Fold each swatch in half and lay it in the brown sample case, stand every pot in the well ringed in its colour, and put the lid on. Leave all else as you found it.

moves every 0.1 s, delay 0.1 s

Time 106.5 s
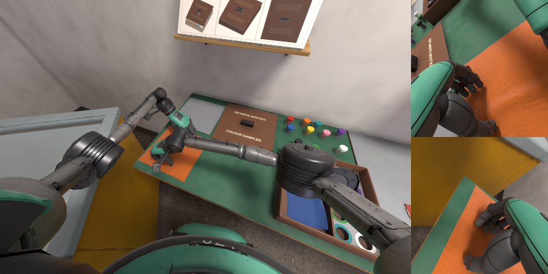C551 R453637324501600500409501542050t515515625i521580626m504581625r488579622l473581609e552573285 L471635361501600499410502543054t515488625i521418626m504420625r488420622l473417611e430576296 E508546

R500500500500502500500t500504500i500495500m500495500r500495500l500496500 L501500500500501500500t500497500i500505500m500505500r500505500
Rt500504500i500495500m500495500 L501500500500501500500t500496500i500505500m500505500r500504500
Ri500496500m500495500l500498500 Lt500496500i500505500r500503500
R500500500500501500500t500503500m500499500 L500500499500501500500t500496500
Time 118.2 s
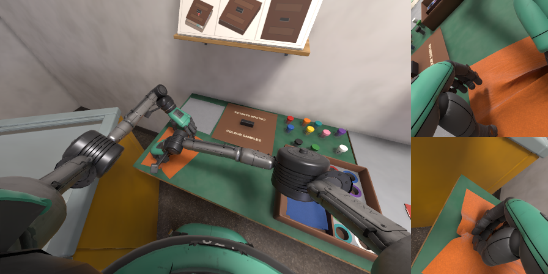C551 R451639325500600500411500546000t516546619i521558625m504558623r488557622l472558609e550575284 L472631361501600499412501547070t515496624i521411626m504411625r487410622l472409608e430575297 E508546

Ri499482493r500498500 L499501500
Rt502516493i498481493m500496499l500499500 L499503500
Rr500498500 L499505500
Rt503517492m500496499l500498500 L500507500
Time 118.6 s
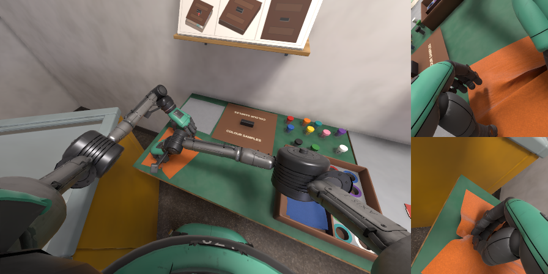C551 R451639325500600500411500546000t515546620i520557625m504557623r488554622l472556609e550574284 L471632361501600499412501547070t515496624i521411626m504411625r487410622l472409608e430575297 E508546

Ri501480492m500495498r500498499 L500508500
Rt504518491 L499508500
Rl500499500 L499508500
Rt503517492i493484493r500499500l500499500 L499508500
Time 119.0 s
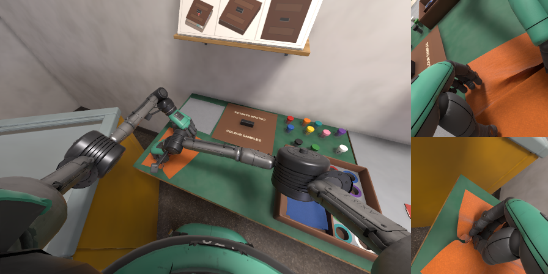C551 R451639325500600500411500546000t515547620i527552625m504557624r488552621l472554609e550574284 L471635361501600499412501547070t515496624i521411626m504411625r487410622l472409608e431576297 E508546

Ri492487495m501494498 L500506500
Ri494486494 L499506500
Rt506517492i497483493m501493498r500498500l500499500 L499506500
Rm501492497 Lt501497501m500501501r500501500l500502501
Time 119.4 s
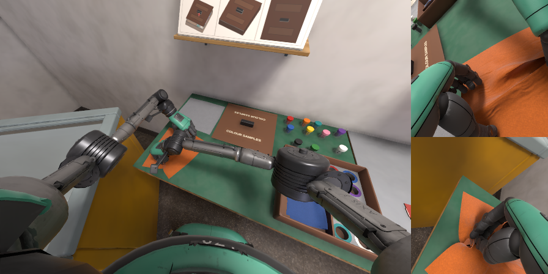C551 R451639325500600500411500546000t512548620i525551625m504559624r487551621l472553609e550575285 L471637361502600500412502547070t515496624i521411626m504411625r487410622l472409608e431576298 E508546

Rt506517492l500498500 Lt500493501i500504500m500505501r500505500l500508501
Ll500507501
Lt500495500i500504500r500505500
Rm500491496r500499500 Lt500501500i500504500m499500500r500505500l500503499
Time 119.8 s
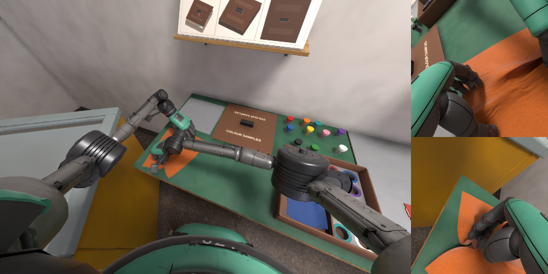C551 R451639325500600500411500546000t512549620i525550625m505559625r487550622l472551609e550575285 L471637361502600500412501547068t515495625i521414626m504411625r487414622l472416610e431576297 E508546

Li500504500r500505500l500504500
Li500504500r500505500l500504500
Li500505500r500505500l500505500
Lr500505500
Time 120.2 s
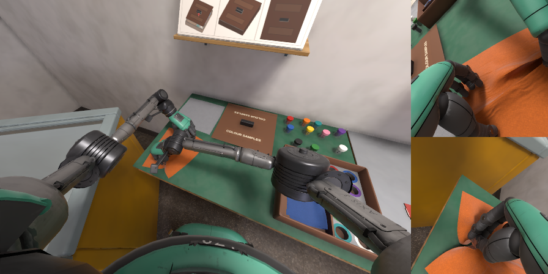C551 R451639325500600500411500546000t512549620i525550625m504559625r487550622l472551609e550575285 L471637361502600500412501547068t515496624i521415625m504411625r487421622l472420609e431576297 E508546

Rt506518491 Lr500505500l500504500
Lr500505500l500505500
Lr500505500l500505500
Lt500497500i500501500m500501500r500493500l500491500
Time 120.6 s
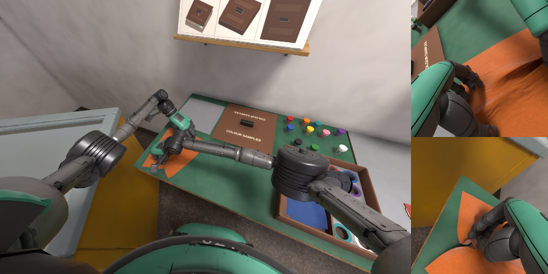C551 R451639325500600500411500546000t512549620i525550625m504559625r487550622l472551609e550575285 L471637361502600500412501547068t515496625i521416626m504411625r487426622l472425609e431576297 E508546

Lt501484500i500508500m500504500
Lt502472498i500514499m500508500
Lt502465495i500518498m500510499l501498500
Lt502467494i499519497m500510499r500503500l500504500
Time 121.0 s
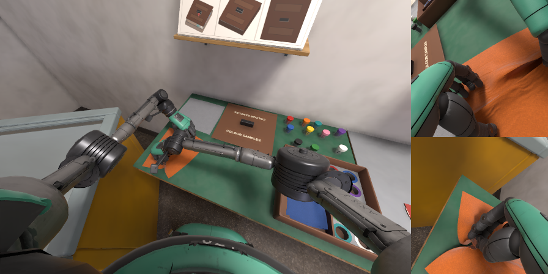C551 R451639325500600500411500546000t512549620i525550625m504559625r487550622l472551609e550575285 L471637362501600500412501547053t515487625i521422625m504416625r487420622l472417609e431576298 E508546

Ri494485493r500499500 Lt502471492i499517497m500513499r500509500l500510500
Lt501484495i500517497m500512499r500513500l500513500
Li500515497m500512499r500511500l500511500
Lt501494499i500511498m500511499r500509500l500509500
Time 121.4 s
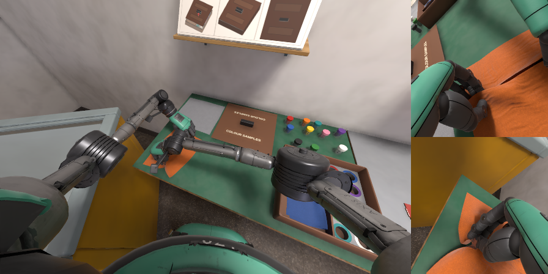C551 R451639325500600500411500546000t512549620i526550625m504559625r487549622l472551609e549575285 L472637361502600500412502547005t517454617i521441622m504427624r487430622l472428610e431576297 E508546

Lt501493498i499509498m500512499r500507500l500507500
Li499510497m500510499r500506500l500505500
Lt501491496i500513496m500507499r500506500l500505500
Lt501490496i500514496m500505500r500505500l500505500
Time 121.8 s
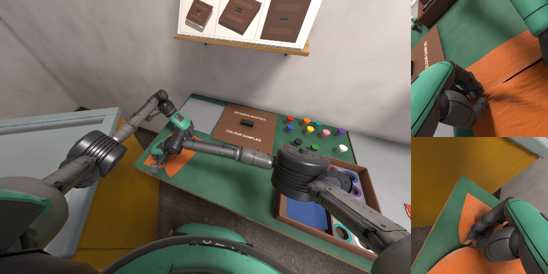C551 R451639325500600500411500546000t512549620i526550625m504559625r487549622l472551609e550575285 L471637361502600499412502547000t517454618i520441623m504439623r487438622l472436610e431576297 E508546

Lt501489495i500515495r500504500
Lt501488495i499515495m500504499r500503500l500504500
Lt501486494i499516495m500504499r500503500l500503500
Li499517494m500504499r500503500l500503500
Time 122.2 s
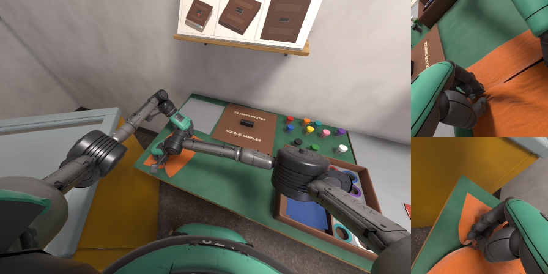C551 R451639325500600500411500546000t512549620i526550625m504559625r487549622l472551609e549575284 L472637361502600500412502547000t518454619i521442624m504443623r487443622l472442610e432576297 E508546

Lt501485493i499518494m500504499r500503499l500503500
Li498519493m500504499r500503499
Rt506516492i494486494m500491497 Li498518493l501502500
R501504501i494487494 Lt501485493i498518493r500502500l501502500
